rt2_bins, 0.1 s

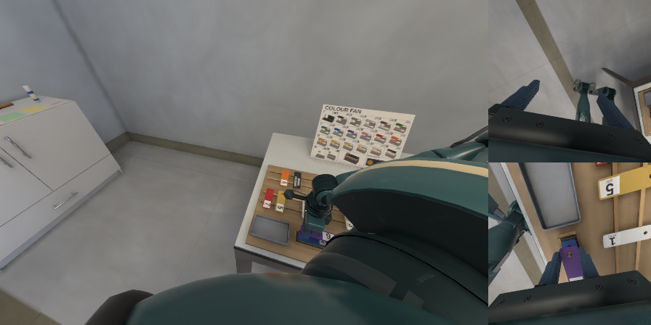R 198 -369 82, -1 0 -100, 61 -79 0, 34. L 405 340 400, 0 0 -100, 0 -100 0, 110. Base. Head -35 41. Camera 99 -48 613, 62 -43 -66, -57 -82 0

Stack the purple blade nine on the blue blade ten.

0 128 128 123 128 128 128 186 128 128 128 128 128 128 0 128 128 128 128 128
